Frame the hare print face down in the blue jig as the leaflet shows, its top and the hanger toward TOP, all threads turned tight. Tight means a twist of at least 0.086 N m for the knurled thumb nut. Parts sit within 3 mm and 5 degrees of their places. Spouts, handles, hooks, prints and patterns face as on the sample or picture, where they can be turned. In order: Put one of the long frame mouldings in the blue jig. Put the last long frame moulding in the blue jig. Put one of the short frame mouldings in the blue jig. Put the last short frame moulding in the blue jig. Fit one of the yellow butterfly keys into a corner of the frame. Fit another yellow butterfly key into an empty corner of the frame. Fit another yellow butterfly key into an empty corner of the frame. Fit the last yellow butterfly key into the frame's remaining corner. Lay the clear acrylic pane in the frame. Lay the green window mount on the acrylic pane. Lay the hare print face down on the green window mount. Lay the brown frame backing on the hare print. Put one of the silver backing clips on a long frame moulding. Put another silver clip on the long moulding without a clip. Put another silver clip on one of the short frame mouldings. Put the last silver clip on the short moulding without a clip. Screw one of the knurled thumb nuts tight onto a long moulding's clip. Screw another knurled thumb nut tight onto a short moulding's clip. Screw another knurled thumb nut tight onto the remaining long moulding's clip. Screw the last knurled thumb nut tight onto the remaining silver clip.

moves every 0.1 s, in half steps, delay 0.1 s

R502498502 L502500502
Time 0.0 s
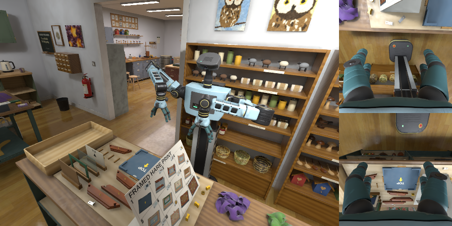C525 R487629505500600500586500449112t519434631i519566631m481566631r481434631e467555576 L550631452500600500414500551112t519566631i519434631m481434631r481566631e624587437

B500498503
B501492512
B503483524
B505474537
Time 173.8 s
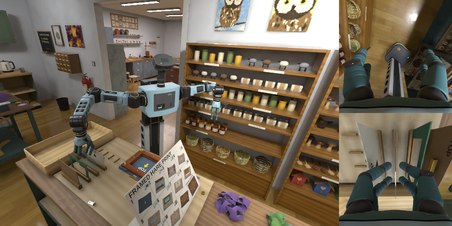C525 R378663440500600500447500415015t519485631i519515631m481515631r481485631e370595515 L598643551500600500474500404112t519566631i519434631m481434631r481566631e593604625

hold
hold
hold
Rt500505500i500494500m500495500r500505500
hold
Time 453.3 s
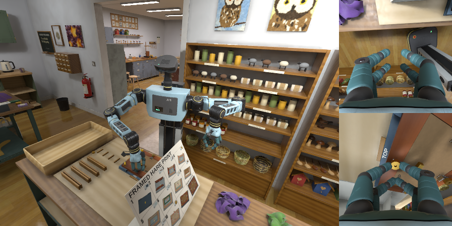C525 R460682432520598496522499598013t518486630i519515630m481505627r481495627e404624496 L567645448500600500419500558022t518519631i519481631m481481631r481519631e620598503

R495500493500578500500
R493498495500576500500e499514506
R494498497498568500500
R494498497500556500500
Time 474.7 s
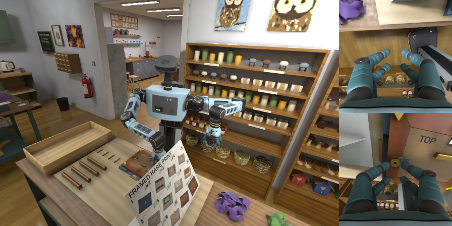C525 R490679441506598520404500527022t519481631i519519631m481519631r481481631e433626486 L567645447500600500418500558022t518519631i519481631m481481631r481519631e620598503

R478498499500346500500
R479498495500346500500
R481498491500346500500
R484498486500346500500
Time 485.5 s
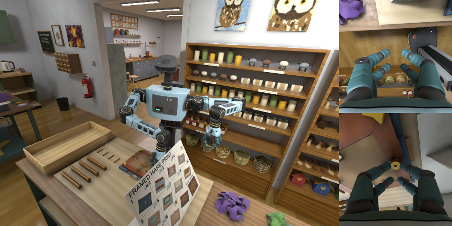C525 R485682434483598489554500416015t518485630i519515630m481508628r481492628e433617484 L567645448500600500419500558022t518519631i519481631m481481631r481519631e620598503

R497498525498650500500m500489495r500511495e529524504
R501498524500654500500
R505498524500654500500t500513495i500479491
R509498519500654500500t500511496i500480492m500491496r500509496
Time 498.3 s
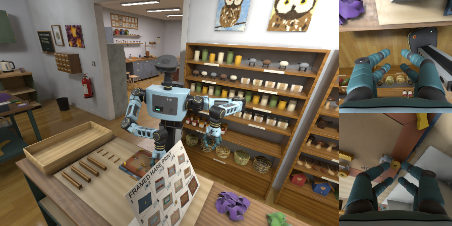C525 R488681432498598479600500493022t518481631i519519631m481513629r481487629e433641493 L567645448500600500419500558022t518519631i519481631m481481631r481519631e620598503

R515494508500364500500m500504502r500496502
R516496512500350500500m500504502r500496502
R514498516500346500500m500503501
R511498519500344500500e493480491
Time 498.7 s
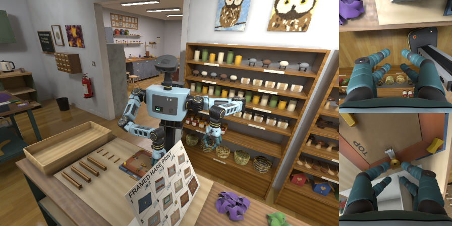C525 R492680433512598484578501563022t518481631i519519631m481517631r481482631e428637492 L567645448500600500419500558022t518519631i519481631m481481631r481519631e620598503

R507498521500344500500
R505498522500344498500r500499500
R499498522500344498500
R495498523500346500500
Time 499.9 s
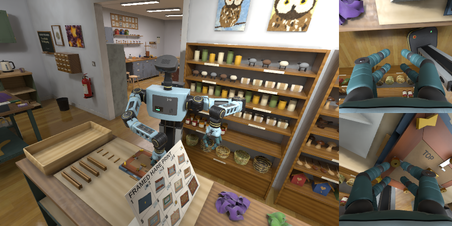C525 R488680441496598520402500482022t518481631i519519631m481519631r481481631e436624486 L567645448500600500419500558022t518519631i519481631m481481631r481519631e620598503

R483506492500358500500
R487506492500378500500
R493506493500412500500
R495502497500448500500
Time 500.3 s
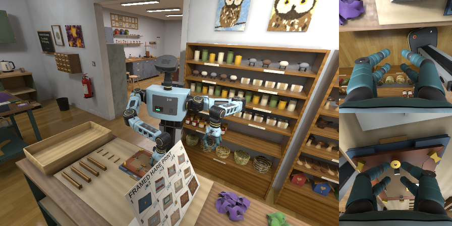C525 R485681439483598512443500418022t518481631i519519631m481519631r481481631e438621485 L567645448500600500419500558022t518519631i519481631m481481631r481519631e620598503

hold
hold
hold
hold
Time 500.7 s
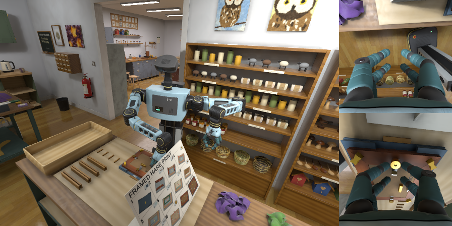C525 R485681439481598509456500410022t518481631i519519631m481519631r481481631e438620484 L567645448500600500419500558022t518519631i519481631m481481631r481519631e620598503

R498502502t500502500i500496499m500497499r500503499
R498504502500506500500t500510496i500483493m500484494r500516494
R499504506500528500500t500502499i500495498m500496499r500504499
R501500510500556500500t500510497i500484494m500486495r500514495
R506500513500594500500t500517493i500474487m500481490r500519490
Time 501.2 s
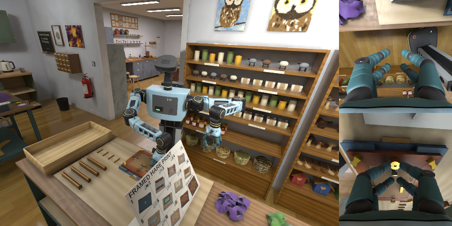C525 R485682439482598511449500414016t518483630i519516630m481510628r481489628e438620484 L567645448500600500419500558022t518519631i519481631m481481631r481519631e620598503

R512500515500622500500t500519491i500471484m500478487r500522487e505520505
R516500514500642500500t500519492i500472485m500483490r500517490e497526508
R517500510500650500500t500516493i500474487m500485492r500515492
R519500506500652500500t500515494i500475488m500487493r500513493
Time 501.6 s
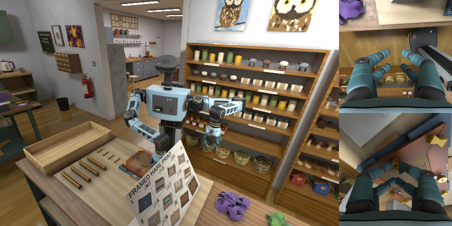C525 R487682441493598519407500464013t518485629i519515630m481505626r481495626e438623485 L567644448500600500419500558022t518519631i519481631m481481631r481519631e620598503

R518500502500652500500t500514495i500476489m500488494r500512494
R518500498500652500500i500477489
R515500494500652500500t500513495i500478490m500489495r500511495
R513500490500654498500m500490495r500510495e468534514
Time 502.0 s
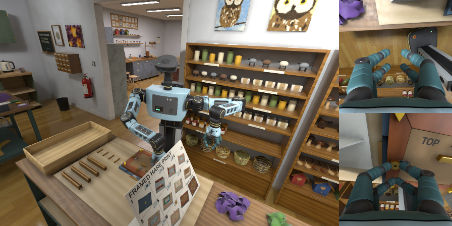C525 R491682440510598518412500548014t518485630i519515630m481505627r481494627e434627487 L567645448500600500419500558022t518519631i519481631m481481631r481519631e620598503

R510500486500650498500t500512495i500480491e470534518
R506500487500632498500t500512496i500480492m500491496r500509496e476532517
R503500490500606500500t500511496i500481492m500492496r500508496
R501500494500568500500
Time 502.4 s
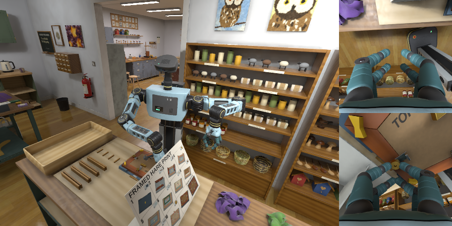C525 R493682438519598507466500594014t518485630i519515630m481505627r481494627e429632489 L567644448500600500418500558022t518519631i519481631m481481631r481519631e620598503

R500500498i500482493m500493497r500507497
Rt501511496i500483493
Rt501510496r500506497
Rm500494497
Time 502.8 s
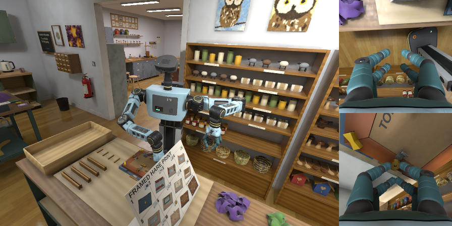C525 R493682437520598501495500600014t519485630i519515630m481506627r481494627e428634490 L567645448500600500418500558022t518519631i519481631m481481631r481519631e620598503

Ri500484493
R498500500500508498500t500516493i500475487m500486492r500514492
R498500498500522498500t500523489i500465479m500476484r500524485
R497500496500542498500t499523488i500464478m500476483r500524484
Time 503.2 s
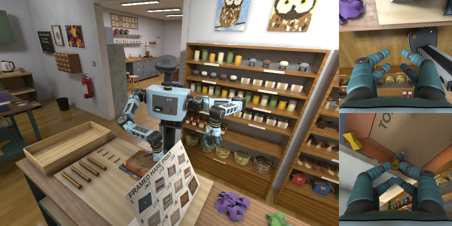C525 R493682437521598500497500600014t519485630i519515630m481505627r481494627e428634490 L567645448500600500419500558022t518519631i519481631m481481631r481519631e620598503

R497500494500560500500t499523488i500464477m500476483r500524483
R497500492500574500500i500464478r500524484
R495500493500580500500
R495500493500582500500
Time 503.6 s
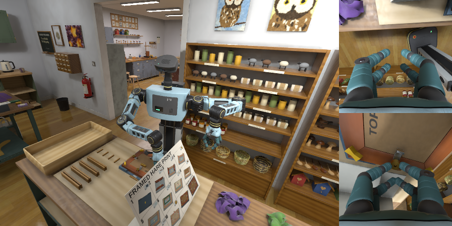C525 R493682436520598495525500597013t518486630i519514630m481505627r481495627e427635491 L567645448500600500419500558022t518519631i519481631m481481631r481519631e620598503

R493500493500582500500
R493500493500582500500
R491500495500584498500
R489500495498584500500
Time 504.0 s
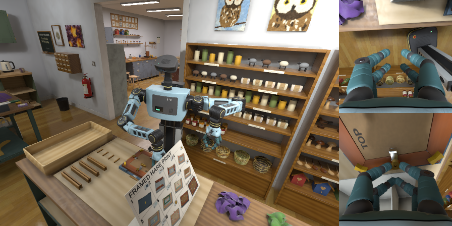C525 R492682434515598486570500571013t518486630i519515630m481505627r481495627e427637492 L567645448500600500419500558022t518519631i519481631m481481631r481519631e620598503

R489500495498584500500
R490500497500578500500
R490500499500566500500
R492500501500548500500
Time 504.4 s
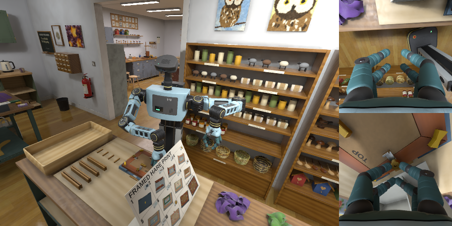C525 R490682433507598481594500533013t517485630i519515630m481505627r481495627e429639493 L567645448500600500419500558022t518519631i519481631m481481631r481519631e620598503

hold
hold
hold
hold
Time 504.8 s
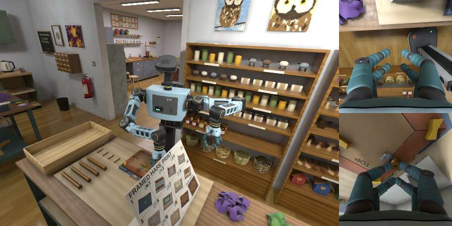C525 R489682432503598480598500518013t517486630i519515630m481505627r481495627e430639493 L567645448500600500419500558022t518519631i519481631m481481631r481519631e620598502

Rt501517493i499471485m500481489r500519489
Rt500506498i500490496m500493497r500507497
Rt500499500i500501500m500501500r500499500
Rt500497500i500503500m500503500r500497500
Rt500495500i500505500m500505500r500495500
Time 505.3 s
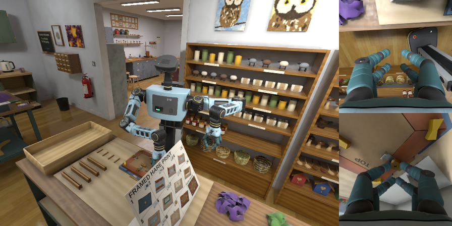C525 R489682432503598480598500518017t517484630i519516631m481507628r481493628e430639493 L567645448500600500419500558022t518519631i519481631m481481631r481519631e620598502

Rt501482500i500517500m500521502r500479502
Rt501479501i500523500m500527503r500473503
Rt501485501i500517500m500524503r500476503
Ri500509500m500515501
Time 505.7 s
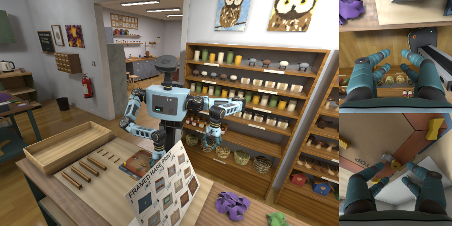C525 R489682432503598480598500517052t518466631i519533631m481526630r481473630e430639493 L567645447500600500419500558022t518519631i519481631m481481631r481519631e620598503

Ri500502500r500492501
Rm500504500r500496500
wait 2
R498498502
hold
R498496502
hold
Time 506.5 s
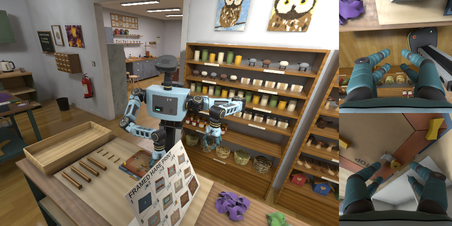C525 R489682432503598480598500517059t518463631i519538631m481537631r481462631e430639493 L567645448500600500419500558022t518519631i519481631m481481631r481519631e620598503

R500494502
R498488502
R495472505e500498498
R487452510502498500500
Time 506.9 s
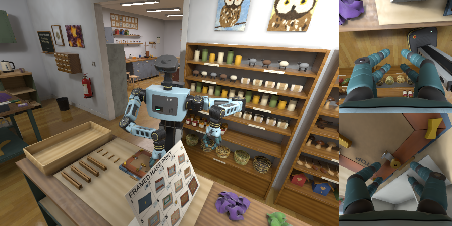C525 R489681432503598480598500517059t518463631i519538631m481537631r481462631e430639493 L567645448500600500419500558022t518519631i519481631m481481631r481519631e620598503

R467430523508494501500
R446412534513490504500e454454486
R429398540519486506500e433426483
R423390541521484507500e429402479
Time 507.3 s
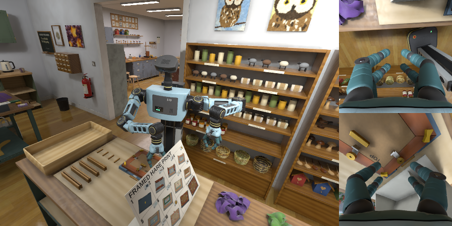C525 R484670436503599484598500521059t518463631i519538631m481537631r481462631e427637492 L567645448500600500419500558022t518519631i519481631m481481631r481519631e620598503

R428388534523484505500e433388483
R439394524521484505500e451386484
R461426507517488504500e474404487
R479460495512492502500e495438491
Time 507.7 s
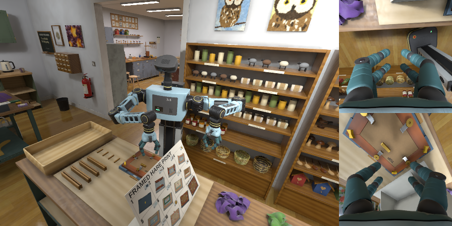C525 R473652441501600495596501530059t518463631i519538631m481537631r481462631e415620489 L567645448500600500419500558022t518519631i519481631m481481631r481519631e620598503

R493486491508496501500
hold
hold
hold
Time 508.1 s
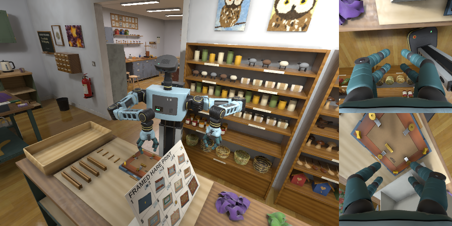C525 R471649439500600500595500532059t518463631i519538631m481537631r481462631e414612488 L567645447500600500418500558022t518519631i519481631m481481631r481519631e620598503

hold
hold
hold
hold
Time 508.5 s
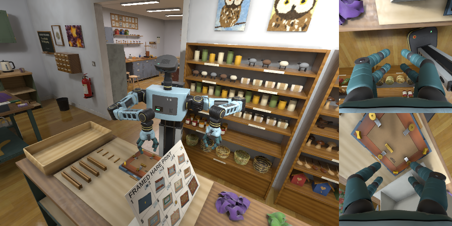C525 R471649440500600500595500532059t518463631i519538631m481537631r481462631e415612488 L567645448500600500419500558022t518519631i519481631m481481631r481519631e620598503

hold
hold
hold
hold
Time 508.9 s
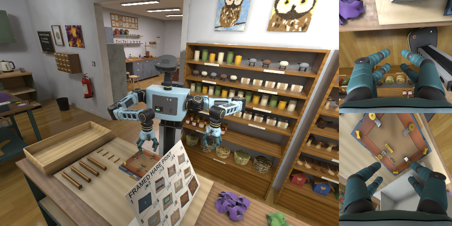C525 R471649439500600500595500532059t518463631i519538631m481537631r481462631e415612488 L567645448500600500418500558022t518519631i519481631m481481631r481519631e620598503

done
